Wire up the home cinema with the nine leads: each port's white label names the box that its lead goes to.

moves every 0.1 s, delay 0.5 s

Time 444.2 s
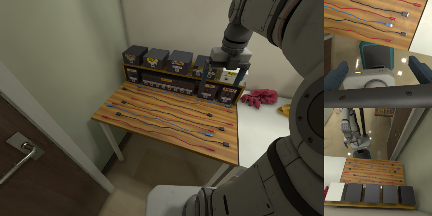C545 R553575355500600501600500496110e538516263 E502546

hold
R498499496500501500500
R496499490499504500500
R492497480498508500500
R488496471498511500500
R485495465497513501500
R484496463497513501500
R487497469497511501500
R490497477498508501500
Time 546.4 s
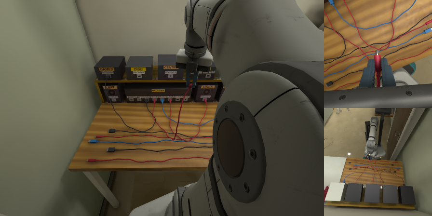C541 R525570366506599516595500468011e522518264 E479541

R493524549508492499500
R494521547507493500500
R495519545504495500500
R497517542503497500500
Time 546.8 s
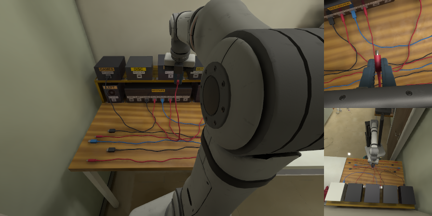C541 R516578386504596527599500485011e521518278 E479541

R498514533
R499509523
R500504512
R500501505
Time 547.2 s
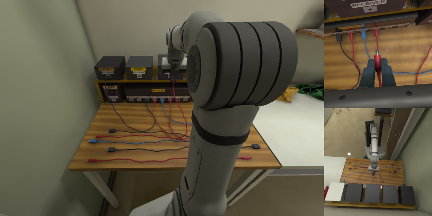C541 R513587406500593537600500498011e520519294 E479541

hold
hold
hold
R500501503
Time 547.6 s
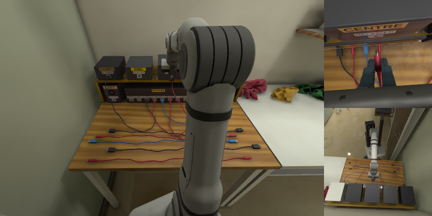C541 R512593421499592539600500501011e519523307 E479541

R499501507
R499501509
R500500508
R500499507
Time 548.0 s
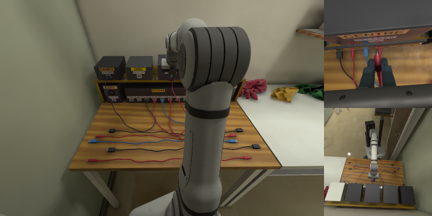C541 R512593422499592539600500501011e519523308 E479541

R500499507
R500500507
R500500508
R500500510
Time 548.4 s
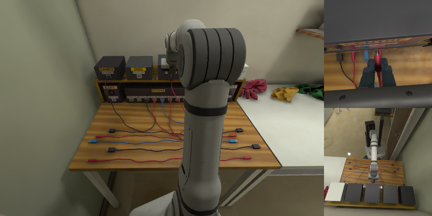C541 R512594425500592539600500501011e519524310 E479541

R500500512
R500501510
hold
R500500506
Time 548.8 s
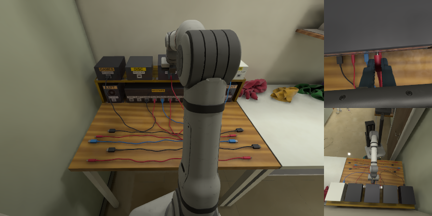C541 R512593427500592539600500501011e519525313 E479541

R500500502
R500500500
R500500498
hold
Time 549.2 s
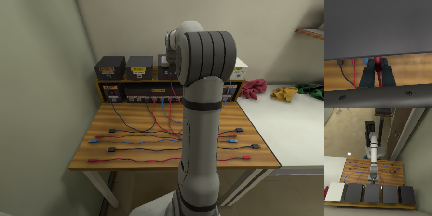C541 R512593429500593537600500501011e519526317 E479541

hold
R500500500
R500500501499500500513
R500500502
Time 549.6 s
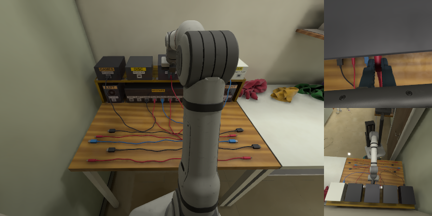C541 R512594428500592539600500501011e519525315 E479541

hold
hold
hold
hold
hold
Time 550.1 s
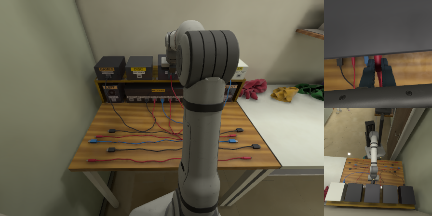C541 R512594429500592539600500501011e519525315 E479541

hold
R500492496
R499483491
R495476483501497500500
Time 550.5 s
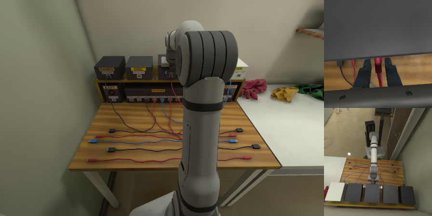C541 R512594429500592539600500501024e519526315 E479541

R489476479500494500500
R479484477500489500500
R472495478500485500509
R468501478500482500500
R467502478499482500500
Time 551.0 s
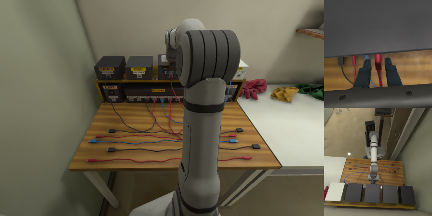C541 R512590427500592539600500501024e519525313 E479541

R467503477499482500500
R467502477500482500500
R467502477500481500500
R467502478500482500500
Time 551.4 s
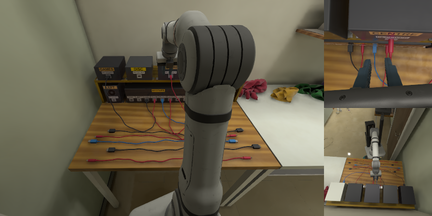C541 R504584418494592539599500516024e518522304 E479541

R467504478499482500500
R468505477499482501500
R468508477500482501500
R469512477500482500500
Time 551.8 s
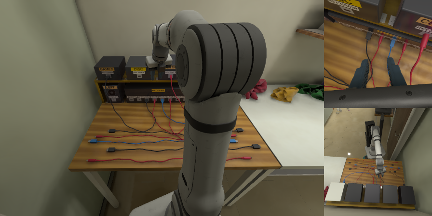C541 R490585408484592536591499542033e517520297 E479541

R469517478500481500500
R469521479499481500500
R470525478499482500500
R470529478500482500500
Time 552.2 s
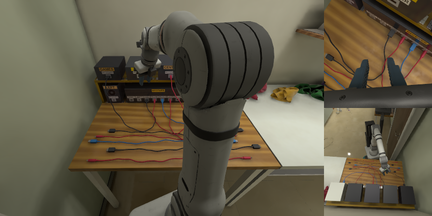C541 R475587399476592530576499565033e516519294 E479541

R471534479500482501500
R472537479500482501500
R472540479500482500500
R473540479500482500500
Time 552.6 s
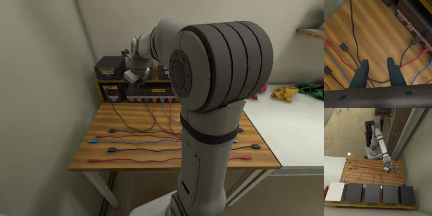C541 R462593389469592522556499583033e515519293 E479541

R474540481500483500500
R477537482500485500500
R482529486500488500500
R488519490500492500500
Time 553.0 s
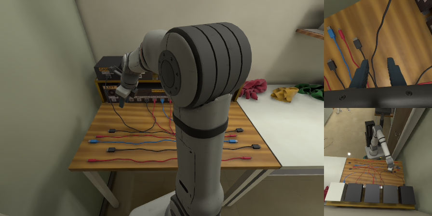C541 R449608380464592513532499595033e511520296 E479541

R494509495499496500500
hold
hold
hold
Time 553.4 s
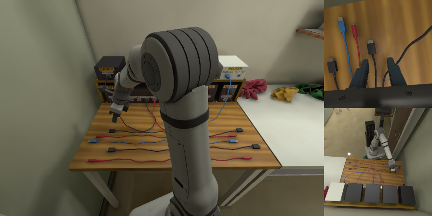C541 R438625372463593504507499600033e504523303 E479541

R500500500
hold
R498504500
R494512500
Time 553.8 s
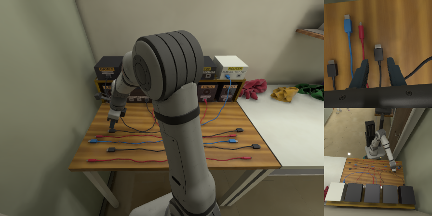C541 R435630369463593500500500600033e501524306 E479541

R491519500
R491523500
R494522500
R497519500
R499512500
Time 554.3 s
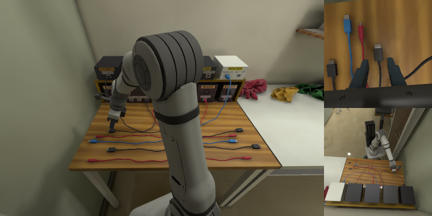C541 R434631369462593500500500600033e501525306 E479541

R501506500
R501501500
hold
R500499500500500500467
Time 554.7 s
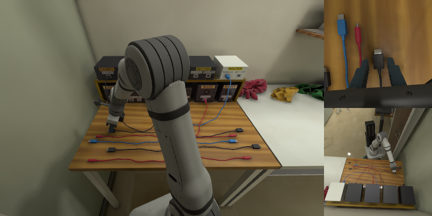C541 R431640369463593500500500600033e496528311 E479541

hold
hold
hold
hold
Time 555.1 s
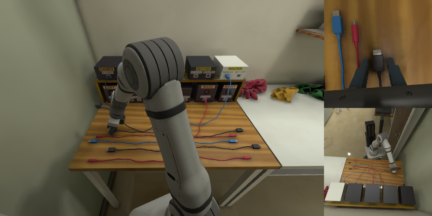C541 R431643369462593500500500600033e495529313 E479541

hold
hold
hold
R501491499501501500500
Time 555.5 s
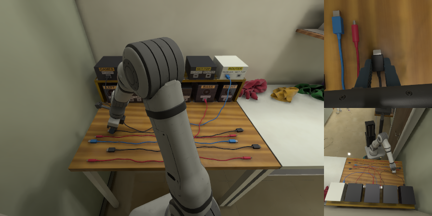C541 R431643370462593500500500600020e495529312 E479541

R502480498501503500500
R504467496500506500500
R506460495499510501500
R510465495500514500500
R512476495500517500500
R513487495500518500500
R513492495500519500500
